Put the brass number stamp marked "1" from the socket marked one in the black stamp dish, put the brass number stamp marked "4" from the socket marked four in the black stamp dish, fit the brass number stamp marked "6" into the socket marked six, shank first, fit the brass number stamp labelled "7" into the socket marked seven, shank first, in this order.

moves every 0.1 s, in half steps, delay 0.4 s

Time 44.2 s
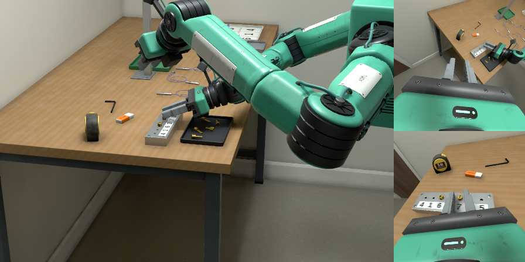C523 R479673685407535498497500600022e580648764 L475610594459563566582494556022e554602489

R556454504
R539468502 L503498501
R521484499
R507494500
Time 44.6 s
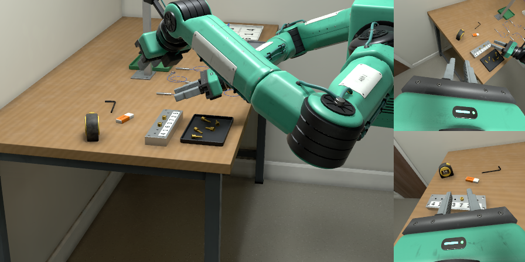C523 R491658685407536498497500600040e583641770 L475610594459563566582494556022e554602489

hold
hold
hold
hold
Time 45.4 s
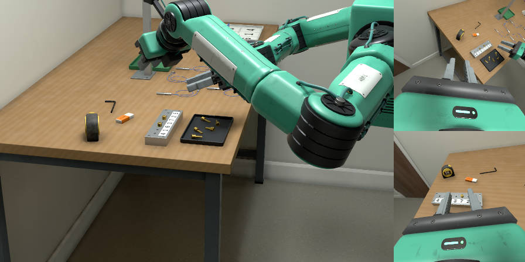C523 R496654685407536498497500600040e584640772 L475610594459563566582494556022e554602489

hold
hold
hold
hold
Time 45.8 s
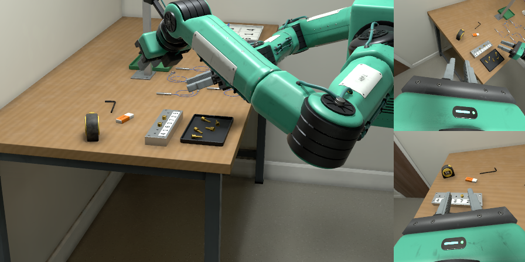C523 R496654685407536498497500600040e584640772 L475610594459563566582494556022e554602489

done
